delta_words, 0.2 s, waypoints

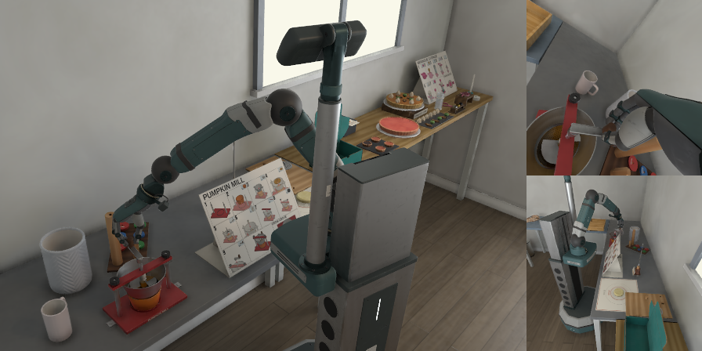R -357 837 1121, 1 100 -2, -99 1 -16, 11, tips 16 34 125, 24 60 125, 6 59 125. Base. Camera 1039, 1 48 87, 100 -2 0

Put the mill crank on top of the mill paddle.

R down 6 tipaway 0 close 11t499514496i499495498m500491496 B500500500
